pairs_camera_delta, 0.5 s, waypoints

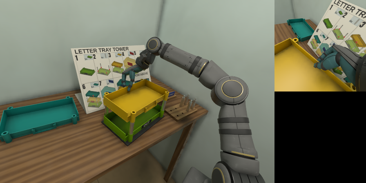R -46 -14 624, -14 99 4, -85 -14 51, 2, tips 13 30 106, 14 44 103, 3 44 101. Camera 450, 12 -85 -51

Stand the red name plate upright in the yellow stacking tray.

position x=+26 y=-41 z=-9 rotation rx=+5.0 ry=+0.6 rz=+4.3 grip=+24 thumb thumb_x=+0 thumb_y=-10 thumb_z=-1 index index_x=+4 index_y=+14 index_z=+3 middle middle_x=+1 middle_y=+13 middle_z=+3
